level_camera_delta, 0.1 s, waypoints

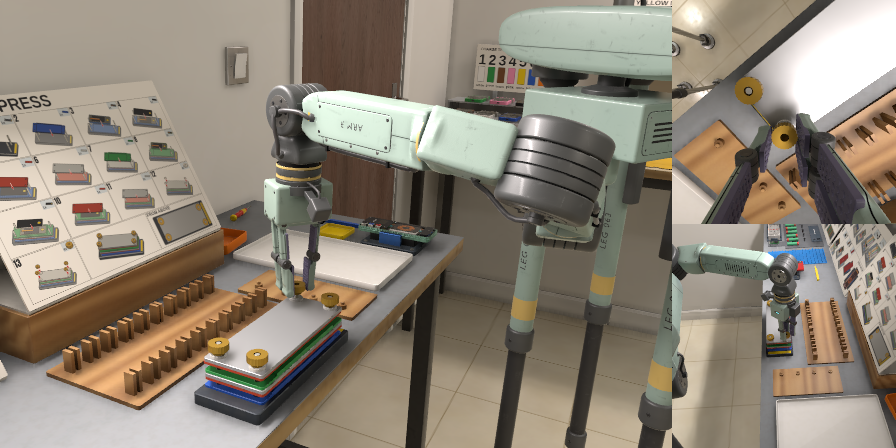R -45 364 862, 0 100 0, -90 0 -44, 24. Base. Camera 1306, 1 31 95, 100 -3 0

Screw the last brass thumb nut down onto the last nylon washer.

R500501500500500500489 B500500500
